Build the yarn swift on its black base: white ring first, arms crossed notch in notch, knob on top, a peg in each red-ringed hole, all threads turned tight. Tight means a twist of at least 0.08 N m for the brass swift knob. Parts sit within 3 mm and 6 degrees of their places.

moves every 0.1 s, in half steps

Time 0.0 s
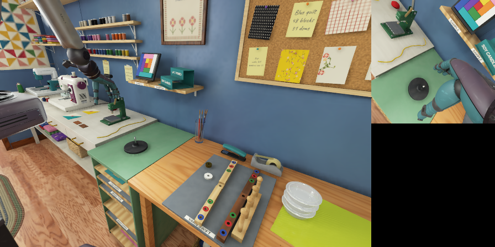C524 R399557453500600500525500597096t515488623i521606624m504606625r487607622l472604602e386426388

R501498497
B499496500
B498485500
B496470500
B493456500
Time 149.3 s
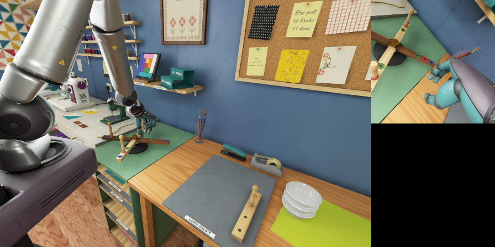C524 R455590425500600500535500594032t515524625i524571625m507571626r490540566l479539560e452460356

R639498429500518500500e546512417
R638498427500520500500e542514417
R635500425500520500500e536518418
R635500424500518500500e531520422
R634500422500518500500
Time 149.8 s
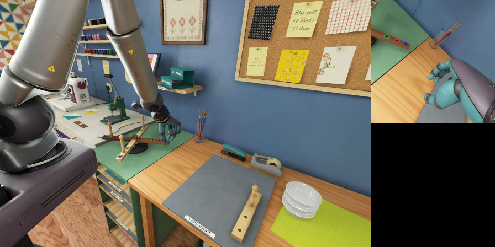C524 R481590412500600500546500589032t515524625i524571625m507571626r490540566l479539560e460464339

R633498420499518498500
R633498420499518498500
R633498420499518498500
R633498420500518500500
R632498420500520500500
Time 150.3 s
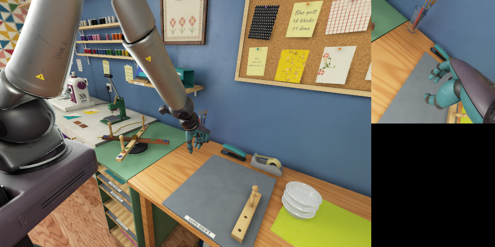C524 R513589394500600500558500581032t515524625i524571625m507571626r490540566l479539560e466469326

R632498420502520499500
R630500421499520498500
R631500418499518498500
R632500420499518498500
R630504421499518498500
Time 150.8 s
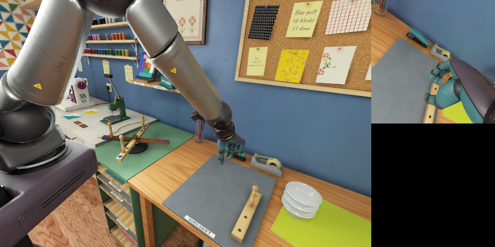C524 R541590377500600500569500572032t515524625i524571625m507571626r490540566l479539560e472476320

R625510425500518500500
R607524435500516500500
R586538448500512500500
R554552467499508498500
R531556479
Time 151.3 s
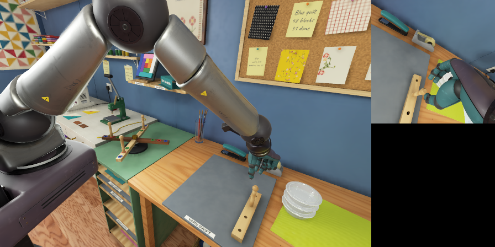C524 R563595364499600500576501565032t515524625i524571625m507571626r490540566l479539560e481488318

R512542492
hold
hold
hold
hold
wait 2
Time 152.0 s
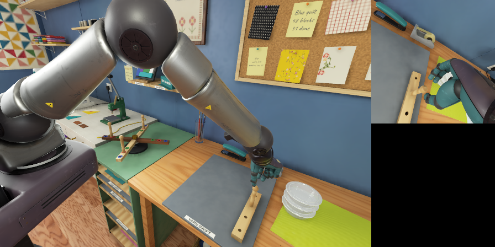C524 R565601363500600500577500564032t515524625i524571625m507571626r490540566l479539560e483492317

R496498499
hold
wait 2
R498514501
R498530501502502499500
R498546501
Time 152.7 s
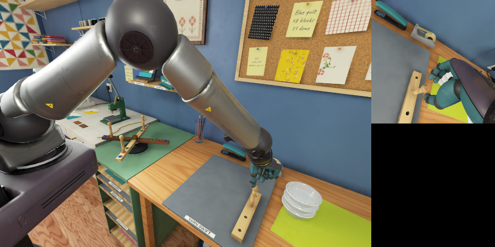C524 R564603364500600500577500564032t515524625i524571625m507571626r490540566l479539560e484494317

R500550500
R497550499
R497544499
R497530499
R498514501
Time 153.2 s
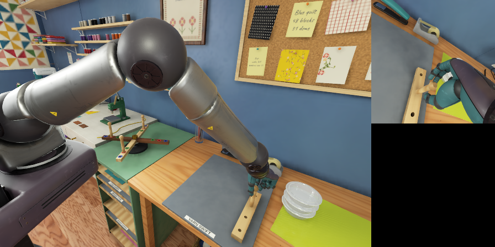C524 R564613363500600500577500564032t515524625i524571625m507571626r490540566l479539560e487501316

hold
Rt500506500i500495500m500494500
hold
Rt500506500i500495500m500494500
Rt500505500i500495500m500494500
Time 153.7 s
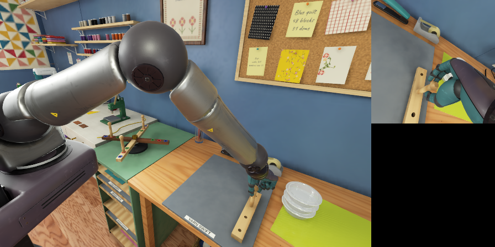C524 R564614364500600501577500564021t515530625i524566625m507565626r490540566l479539560e487501316

Rt500505500i500495500m500494500
Rt500505500i500495500m500494500
Rt500505500i500495500m500494500
Rt500501499i500495500m500499499
Ri500495500
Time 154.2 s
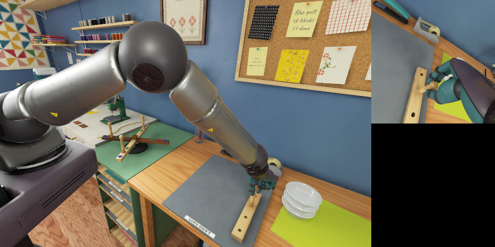C524 R564613364500600501577499564009t515534625i524558626m507558626r490540566l479539560e487501316

Rt500504499i499499500m499497499
Rt501509498i499499499m499494499r500500499l500500499
Rt501512497i499498498m499494498r500500497l500500497
R497496499i499496498
R497484499r500500497l501500497
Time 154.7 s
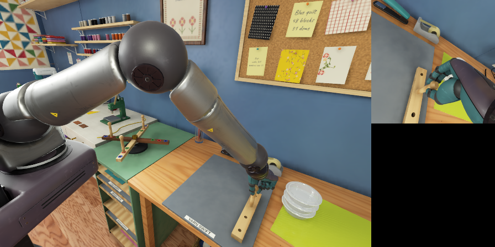C524 R564613364500600501577500564007t516536625i524558625m506557626r490540563l479539557e487501316

R497468499r500500497
R498452501t500510497m500494498r500500497l501501498
R498444501i499495499r500500497l500501498
R498440501r500500497l500500498
R497444499l500500498
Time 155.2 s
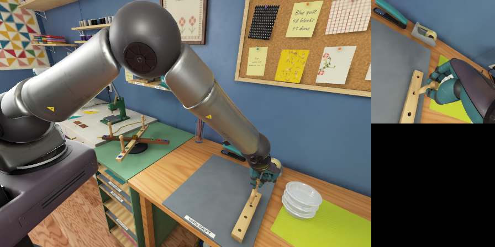C524 R564605364500600501577499564007t516536625i524558625m506557626r491540559l479540554e484495316

R497460499t499511497m500494497r499501498l500501498
hold
hold
Ri499495498r500501499l500501499
Rt500512496
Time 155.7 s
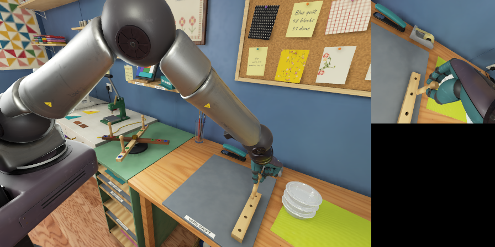C524 R564600363500600501577500564007t515536625i524557625m506557626r490541557l478541552e482492317

Rm500493497r500501499
R489498510500498500500r500502499
R472496528500496500500
R448494553500492500500
R427492577500488500500
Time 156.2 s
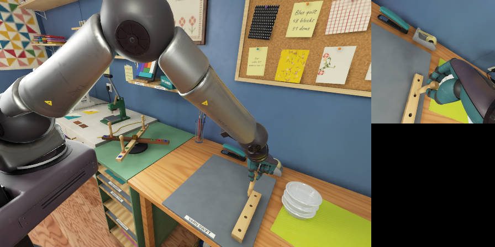C524 R561599367500600501576500565007t515536625i524557625m506557626r490543556l478542551e482490318

R409492594501484502500
R399492603501484502500
R396492606503482501500
R396492606503482501500
R396492604503482501500
